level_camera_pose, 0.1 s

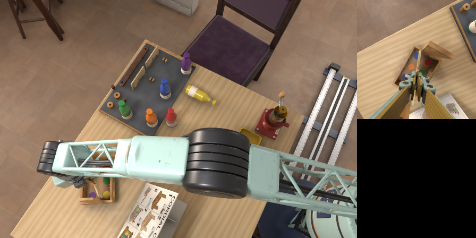R -335 1139 169, 0 100 1, 90 0 44, 4. Base. Camera 1276, 0 94 33, 100 0 0
R416785292500600501590500544004 B500500500

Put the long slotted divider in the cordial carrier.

R416786292499600501594500534000
